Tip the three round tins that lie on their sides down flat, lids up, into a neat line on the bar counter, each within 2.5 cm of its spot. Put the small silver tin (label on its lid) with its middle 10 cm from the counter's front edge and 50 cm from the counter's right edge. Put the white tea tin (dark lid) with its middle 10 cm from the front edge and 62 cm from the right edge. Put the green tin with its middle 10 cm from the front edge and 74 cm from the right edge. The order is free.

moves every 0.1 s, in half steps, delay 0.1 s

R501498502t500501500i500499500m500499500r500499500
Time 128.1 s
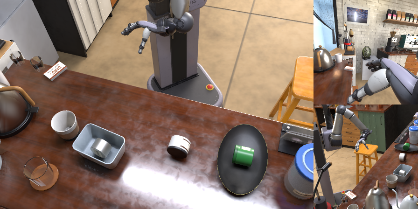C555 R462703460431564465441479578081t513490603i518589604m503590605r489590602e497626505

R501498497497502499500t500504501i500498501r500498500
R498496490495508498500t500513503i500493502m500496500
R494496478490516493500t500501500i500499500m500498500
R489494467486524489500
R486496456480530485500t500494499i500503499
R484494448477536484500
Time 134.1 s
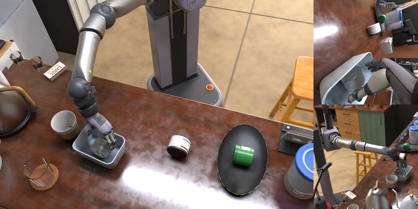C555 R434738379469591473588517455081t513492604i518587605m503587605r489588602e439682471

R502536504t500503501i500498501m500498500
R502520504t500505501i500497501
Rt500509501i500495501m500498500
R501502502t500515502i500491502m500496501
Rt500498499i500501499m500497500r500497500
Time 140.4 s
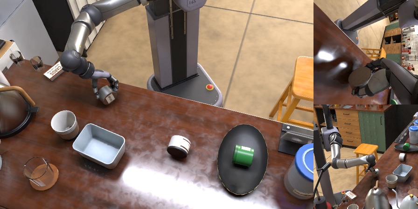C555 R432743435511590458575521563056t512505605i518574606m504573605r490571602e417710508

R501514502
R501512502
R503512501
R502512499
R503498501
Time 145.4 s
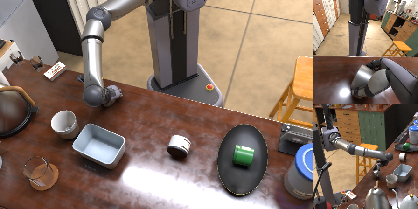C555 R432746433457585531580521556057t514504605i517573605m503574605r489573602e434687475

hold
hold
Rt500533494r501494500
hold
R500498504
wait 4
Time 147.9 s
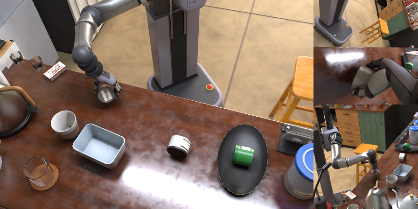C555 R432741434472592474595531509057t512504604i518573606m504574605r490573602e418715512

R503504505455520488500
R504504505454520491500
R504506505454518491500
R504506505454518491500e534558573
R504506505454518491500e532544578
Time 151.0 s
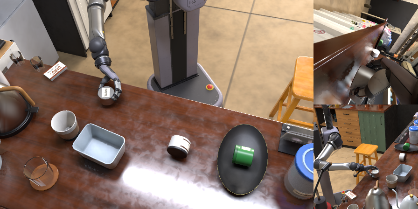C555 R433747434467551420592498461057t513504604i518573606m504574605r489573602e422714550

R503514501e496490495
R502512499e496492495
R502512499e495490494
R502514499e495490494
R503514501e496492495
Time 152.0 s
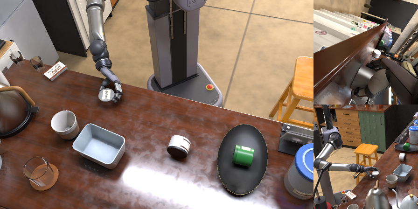C555 R433750434467551420592498461057t513504604i518573606m504573605r489572602e421712549

hold
Rt502531496i499482498m500491499r500494500
Rt501515500i500491500m500496500r500497500
Rt499500500i500501500m500501500r500501500e497492499
Rt499499500i500502500m500502500r500502500
Rt499498500i500503500m500503500r500503500
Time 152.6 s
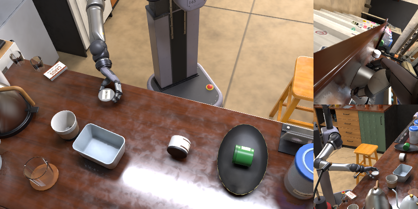C555 R433750434467551420592498461060t514502604i518574606m504574605r489573602e420711549

Rt499497500i500504500m500504500r500504500
Rt499494500i500506500m500506500r500508500
Rt500496500
Rt500499500r501504500
Re497496499
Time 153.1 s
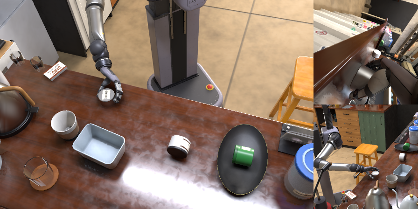C555 R433750434467551420592498461072t512496604i518580606m503581605r489581602e420711549

Re496490495
hold
hold
hold
R504496500t500499500i500502500m500501500r500501500
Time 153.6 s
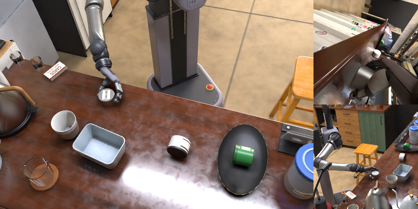C555 R433750434467551420592498461072t513497604i518581606m503581605r490582602e420710548

R507486506t500492499i500508499m500508500r500505500e498486505
R510468508m500508500e497474508
R519444502505498496500i500505499r500505500e488448499
R534422488510496489500r500505500e480426476
R557416462518494483500e471416438
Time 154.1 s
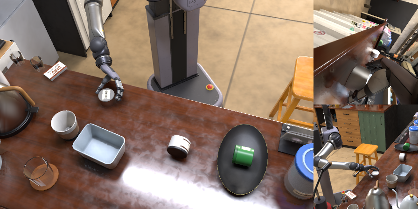C555 R434744434468552421592498461081t513489603i518589604m503589605r490587602e418702548

R581420436525492477500r500502500e469428404
R596434418530490475500
R603446408531490472500
R607456404531492472500
R609464403531492472500
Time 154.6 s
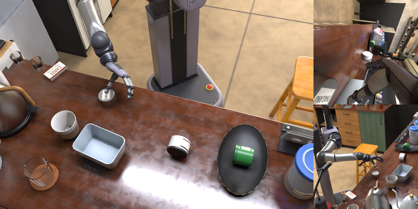C555 R451731421483570431593489466081t513489603i518589604m503589605r490590602e413692524

R610470400531490472500
R610476400529490473500
R610480400529490473500
R610484400529490473500
R610488400531490472500
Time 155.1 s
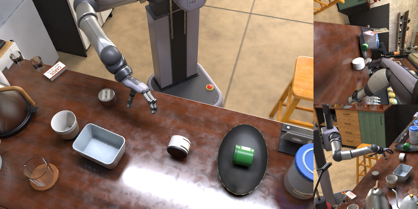C555 R474726400503586448592478468081t513489603i518589604m503589605r490590602e421692493

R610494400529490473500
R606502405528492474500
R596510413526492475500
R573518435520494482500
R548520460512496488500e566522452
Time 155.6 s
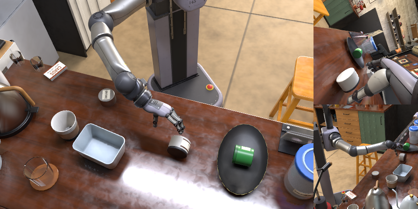C555 R496726381522592469589468469081t513489603i518589604m503589605r490590602e441693468

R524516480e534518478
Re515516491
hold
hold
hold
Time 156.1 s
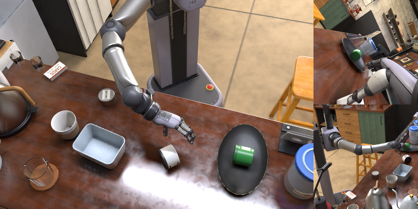C555 R500729377526592472588466468081t513489603i518589604m503589605r490590602e446695465

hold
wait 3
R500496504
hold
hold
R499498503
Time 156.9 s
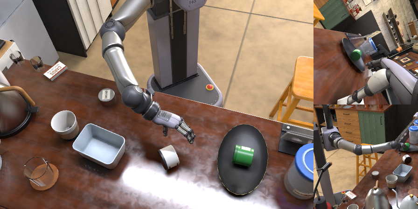C555 R500729378526592472588466468081t513489603i518589604m503589605r490590602e445695465

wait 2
R498496501503504497500
R497492499507508492500
R493486494516514486500
R491482491521520479500
R489482485526526475500
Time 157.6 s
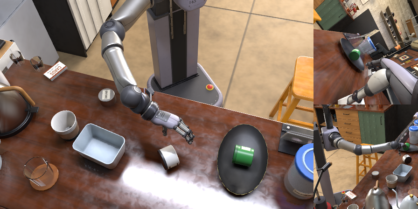C555 R499728377529592476585463462081t513489603i518589604m503589605r490590602e446695465

R485484483529528473500
R482486480531528472500
R479490479530528470500
R479492479530530470500
R479496479530530470500
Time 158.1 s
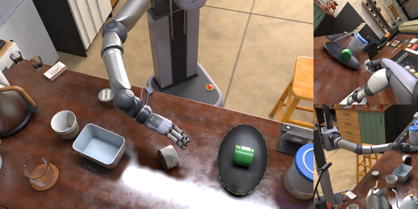C555 R496725373544589488567459439081t513489603i518589604m503589605r490590602e448696464

R479498479529530471500
R479504479529528473500
R480510481528526474500
R484516485525522477500
R490520489517516483500
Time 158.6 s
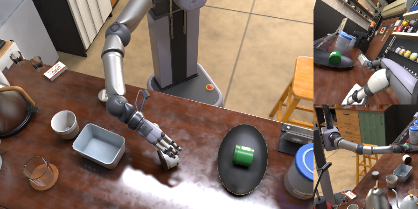C555 R492726369559580496545463419081t513489603i518589604m503589605r490590602e451697462

R493520494511512490500
hold
hold
R501500502
hold
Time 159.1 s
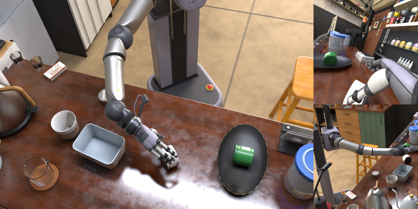C555 R491729367564577497537466413081t513489603i518589604m503589605r490590602e452699462

hold
hold
R503522501e510522498
R503546501
R503566501
R501570502t500503501i500498501m500497500r500497500
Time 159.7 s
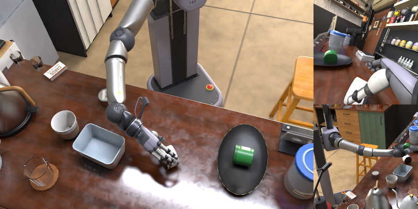C555 R491735367564577497537466414081t513489603i518589604m503589605r490590602e454703461

R502560504
R502544504m500498500
R502526504
hold
hold
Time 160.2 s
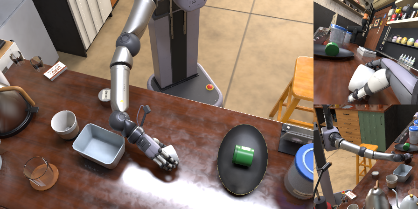C555 R491744367564577497537466414081t513492604i518587605m503587605r490587602e458707460

Rt500506500i500496500m500496500r500496500
Rt500513500i500488500m500488500r500488500
Rt500513500i500488500m500488500r500488500
Rt500510500i500490500m500489500r500489500
Rt500507501i500498501m500502500r500499500
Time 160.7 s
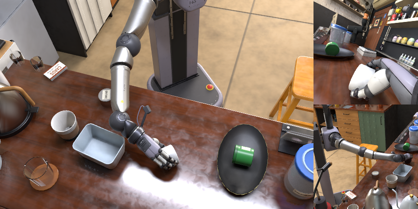C555 R491744367564577497537466414064t513500604i518578605m503577605r490576602e458707460

Rt500520501i499492502m500499500r500498500
Rt501533498i499485501m500496500
Rt501532497i499483501m500493500r500495500
Rt500531495i500480499m500490499
hold
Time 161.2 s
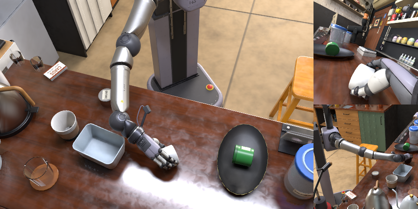C555 R491744367564577497537466413062t514504605i518579606m503579606r489578602e458707460

hold
hold
hold
R500486504496498502500
R499472507493496503500
R494454516485490509500
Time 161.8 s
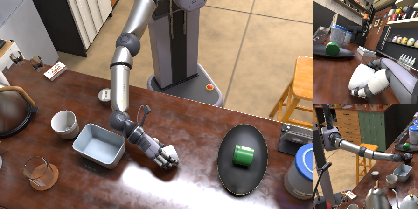C555 R491743367563577496538465414062t513503605i518578605m503578605r489577602e457706461

R489442529477486517500
R484438541469482523500e420478542
R480442551465480525500
R476450557463478526500
R473458561464476528500t499532496i499482500m501492500r501495500
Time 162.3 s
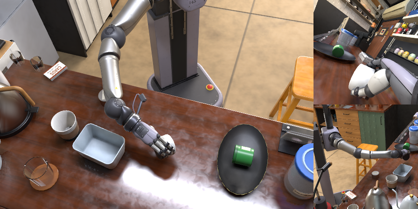C555 R487733375552584487553456428062t513503605i518578605m503578605r489577602e441702469

R472464564464476528500
R471472566464476528500
R470478569464476528500
R468482570464476528500
R468488570464476528500
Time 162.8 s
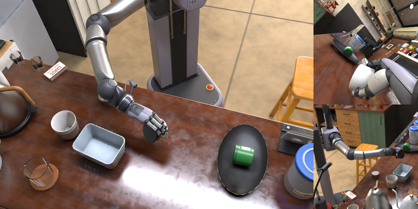C555 R480727387538588471573452451062t512503605i518578606m503578606r489577602e428696481

R468492570464476528500
R469498572464476528500
R468500570463476526500
R468506570463476526500
R468508570464478528500t502532496
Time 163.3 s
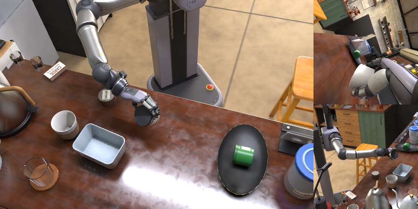C555 R473727401527584454588459476062t512503605i518578606m503578606r490577602e420690495

R468514568464478528500
R469518567464476528500e477498568
R469524565462476528500e479512569
R470530564462476528500e481526568
R473538561464478528500e485532567
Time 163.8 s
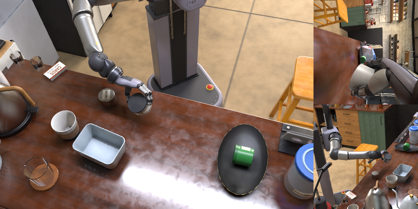C555 R466731414520574436597474500062t513503605i518578606m503578606r490577602e415689510

R475542556464478528500
R477550550464478528500
R480552542465478525500e498548552
R487548533473482522500e500548538
R494538520481486516500e501540526
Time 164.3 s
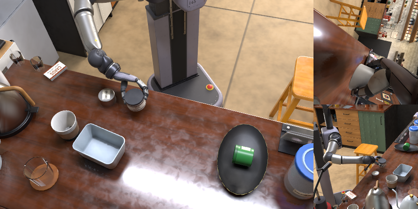C555 R461740423518560422598495519062t513503605i518578606m503578606r490577602e414697521

R499522512e502518508
R501510506495496504500
hold
hold
hold
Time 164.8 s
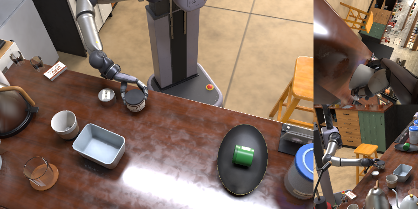C555 R460743425519557420597500523062t513503605i518578606m503578606r490577602e414699523

R502498499
hold
hold
R503500497
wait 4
R503500501
R503504501
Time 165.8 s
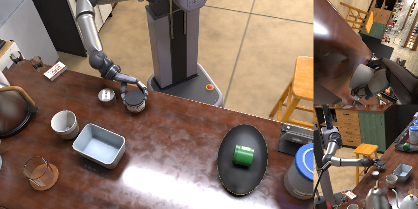C555 R460744424519557420597500523062t513503605i518578606m503578606r490577602e414699522

R503510501
R502512499
R502512499
R503512501
R503514501
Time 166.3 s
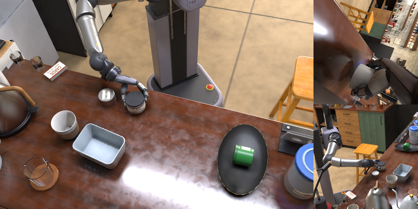C555 R460746424519557420597500523062t513503605i518578606m503578606r490577602e414700522

R503514501t500531496r501494501
R503514501
R501512502
R501512502r500496500
R500512500
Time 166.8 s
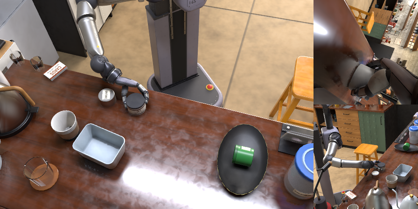C555 R460749424519557420597500523062t513503605i518578606m503578606r490577603e414701521

R502514499
R502516499e503516497
R502498499t500516500i500491501m501496500r501498500e500500500
R503498497t501500500i501500500m501500500r501500500
Rt502498500i501501500m500501500r500501500
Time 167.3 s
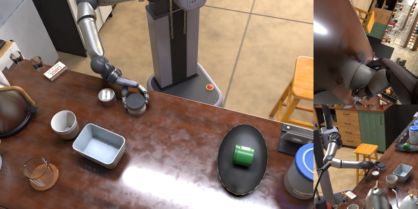C555 R460750424519557420597500523064t511502605i517579605m503578606r489578602e414702521

Rt501498500i500503500m500503500r500503500
Rt501497500i500504500m500504500r500504500
R502498499t501493500i500504500m500507500r500507500
R504498498i500504500m500505500r500506500
hold
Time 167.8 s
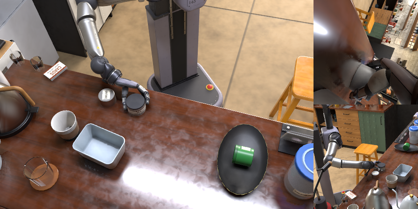C555 R460750424519557420597500523078t513494605i518585605m503585606r489585602e414701521

hold
Rt500499500
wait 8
R500488504t500497499i500503499m500504500r500504500
R500476509
R502454510503502497500i500503499
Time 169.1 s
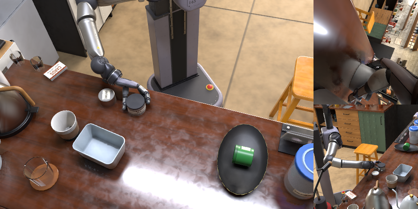C555 R460749424519557420597500523081t513491604i518587605m503588606r489588602e414701521

R509438509507504492500
R518426501512508483500
R528424489518512476500
R542428476521516470500
R553434467526518466500t500504501i500496501m500496499r500496500
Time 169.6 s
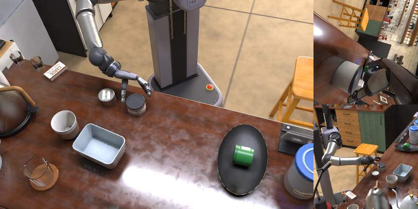C555 R463736424521561424598489517081t513489603i518589604m503590606r489590602e414698522

R559442461527520463500t500508502i500498501m500499500r500495500
R564448457529520462500t500515503i500494502m500497500
R567454454529522462500t500501500i500499500m500498500e508500446
R568458453527522463500
R570464452527522463500
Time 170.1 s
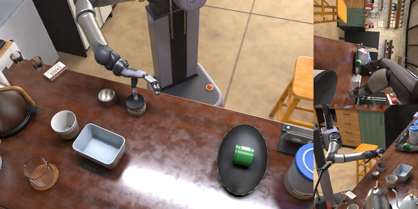C555 R475725416527569433593462498074t513498605i517583606m503586605r489585602e415696511

R572468451527520463500
R574472450529520462500
R574476450527520463500
R575480452526520461500
R575482452526522461500
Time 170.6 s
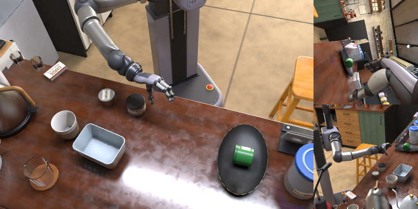C555 R490720406537573443578442476077t513494604i517582606m503585605r489585602e419694497

R576486449527522463500
R576488449529522462500
R576490449527520463500
R577492451529520462500
R577496451527520463500
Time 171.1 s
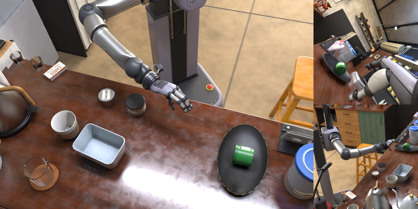C555 R506717396549572451555431453077t513494604i517582606m503585605r489585602e427693483

R577496451527522463500
R575500452527522463500
R575502452527522463500
R575506452527522463500
R575510452529520462500
